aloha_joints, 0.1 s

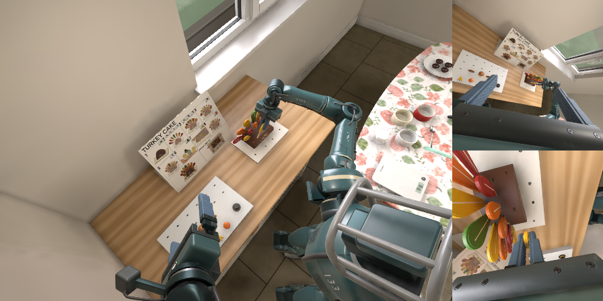R joints 103 114 -92 98 -78 94 -63, 264 -573 167, 19 23 -95, -76 65 0, 8. L joints 129 8 -55 45 -67 95 -144, 449 -24 651, 22 -74 -63, -51 -64 57, 110. Torso joints 379. Base. Camera 338 65 1114, 9 -47 -88, -100 -4 -8
[2.258, 0.143, -0.960, 0.777, -1.177, 1.661, -2.513, 1.00, 1.801, 1.989, -1.599, 1.715, -1.360, 1.633, -1.107, 0.07, 0.379, 0.000, 0.000, 0.000]

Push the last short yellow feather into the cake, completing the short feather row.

[2.263, 0.138, -0.960, 0.765, -1.177, 1.664, -2.518, 1.00, 1.812, 2.034, -1.585, 1.502, -1.304, 1.684, -1.338, 0.05, 0.377, 0.000, 0.000, 0.000]
